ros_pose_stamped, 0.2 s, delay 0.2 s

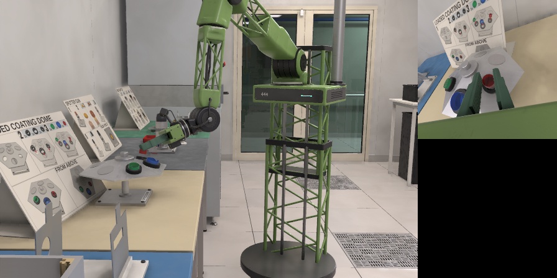R 1006 -114 146, 77 -53 -36, -62 -76 -21, 23. Base. Camera 2095 844 417, -83 -53 -16, -54 84 0
pose: {position: {x: 1.0059, y: -0.1144, z: 0.1460}, orientation: {x: 0.754, y: -0.331, z: 0.557, w: 0.107}}
gripper: {position: 0.0232}
base: {forward: 0.0000, left: 0.0000, turn_left: 0.000}

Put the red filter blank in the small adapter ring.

pose: {position: {x: 1.0080, y: -0.1145, z: 0.1369}, orientation: {x: 0.754, y: -0.331, z: 0.557, w: 0.108}}
gripper: {position: 0.0005}
base: {forward: 0.0000, left: -0.0001, turn_left: 0.000}
